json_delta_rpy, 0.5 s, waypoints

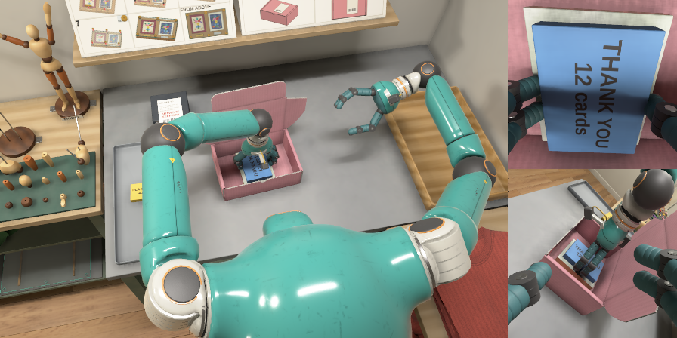R 469 -246 1019, -17 92 -35, 66 37 65, 65, tips 0 -42 146, 12 40 147, -12 41 146. L 497 0 818, 10 1 -100, -5 100 0, 74, tips 0 48 145, 12 -44 146, -12 -44 147. Base. Camera -192 150 1944, 51 -11 -85, -20 -98 1

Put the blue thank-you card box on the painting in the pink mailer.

{"right": {"position": {"x": -0.5, "y": 0.1, "z": -0.2}, "thumb": {"thumb_x": 0.0, "thumb_y": 0.2, "thumb_z": 0.1}, "index": {"index_x": 0.0, "index_y": -0.3, "index_z": 0.2}, "middle": {"middle_x": 0.0, "middle_y": 0.6, "middle_z": -0.1}}, "left": {"position": {"x": -0.2, "y": 0.8, "z": 0.5}, "rotation": {"roll": 0.5, "pitch": 0.0, "yaw": -0.1}, "grip": 0.72, "thumb": {"thumb_x": 0.0, "thumb_y": 7.5, "thumb_z": 0.0}, "index": {"index_x": 0.0, "index_y": -10.0, "index_z": 0.0}, "middle": {"middle_x": 0.0, "middle_y": -8.7, "middle_z": 0.0}}, "base": {"forward": -0.3, "left": -0.1, "turn_left": 0.0}}
